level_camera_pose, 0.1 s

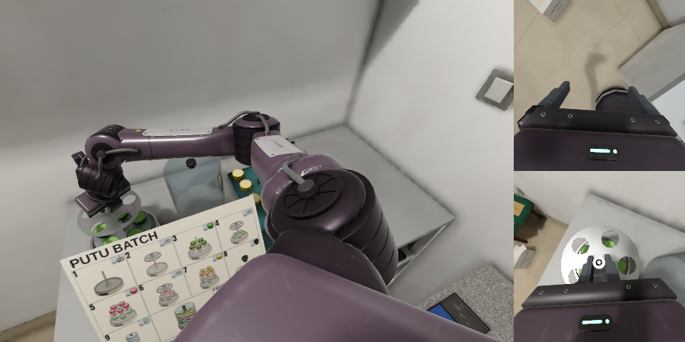R -409 553 424, -44 85 31, 58 0 82, 19. L -564 665 -123, -10 99 4, 40 0 92, 110. Base. Head -66 45. Camera 749, 0 70 71, 100 0 0
R398638356456585531558500582019 L359666219490599504540500592110 B500500500 E500500

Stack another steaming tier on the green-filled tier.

R398644356457585531558500582014
